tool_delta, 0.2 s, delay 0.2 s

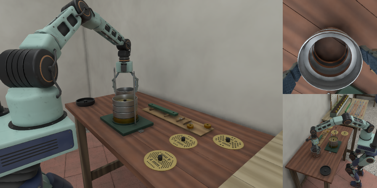R -104 280 1071, 0 100 0, 100 0 -4, 119. Base. Camera 373, -1 27 96, 100 2 0

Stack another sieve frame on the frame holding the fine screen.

R474503422500500500490 B500500500
